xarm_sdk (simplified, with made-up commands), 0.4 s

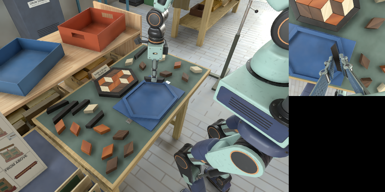R 423 125 780, 0 1 -100, 72 -69 -1, 18. Base. Camera -96 584 1343, 56 -43 -71, -61 -79 0
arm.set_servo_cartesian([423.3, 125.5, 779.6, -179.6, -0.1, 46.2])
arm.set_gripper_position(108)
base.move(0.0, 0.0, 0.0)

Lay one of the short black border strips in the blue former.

arm.set_servo_cartesian([424.0, 123.7, 767.8, -179.6, -0.2, 46.2])
arm.set_gripper_position(79)
